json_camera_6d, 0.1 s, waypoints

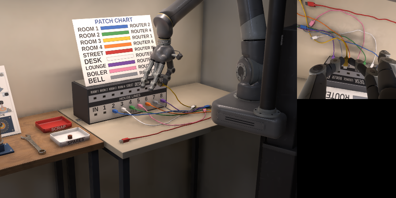R 64 -81 1743, -3 93 37, -72 24 -65, 8, tips 0 -18 175, 30 104 173, 0 14 177, -30 95 177. Base. Camera 604, 0 -96 -29
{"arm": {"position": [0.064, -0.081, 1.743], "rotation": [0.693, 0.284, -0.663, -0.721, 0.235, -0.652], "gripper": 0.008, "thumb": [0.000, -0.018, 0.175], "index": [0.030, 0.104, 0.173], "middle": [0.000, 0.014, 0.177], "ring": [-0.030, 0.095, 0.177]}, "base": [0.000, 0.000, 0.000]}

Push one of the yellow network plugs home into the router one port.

{"arm": {"position": [0.007, -0.044, 1.704], "rotation": [0.720, 0.277, -0.636, -0.692, 0.210, -0.691], "gripper": 0.000, "thumb": [0.000, 0.006, 0.163], "index": [0.030, 0.108, 0.169], "middle": [0.000, -0.022, 0.157], "ring": [-0.030, 0.094, 0.177]}, "base": [0.000, 0.000, -0.001]}
